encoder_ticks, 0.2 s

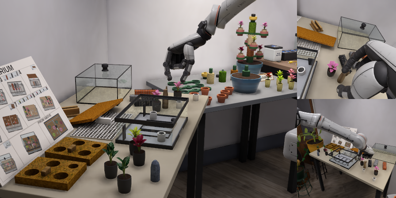R joints 13 42 78 33 49 -67, 782 -22 142, -9 27 -96, 96 28 -2, 13, tips 22 40 176, 30 95 178, 8 52 100, -13 48 93, -28 48 86. Torso joints 514. Base. Camera -283 1081 526, 71 -63 -30, -66 -75 0
2200,2522,2941,2425,2610,1285,13,22,40,176,30,95,178,8,52,100,-13,48,93,-28,48,86,514,0,0,2048

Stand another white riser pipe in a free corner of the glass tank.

2232,2553,2916,2445,2627,1330,13,21,40,176,30,95,178,8,52,100,-14,48,93,-27,49,86,514,0,0,2048
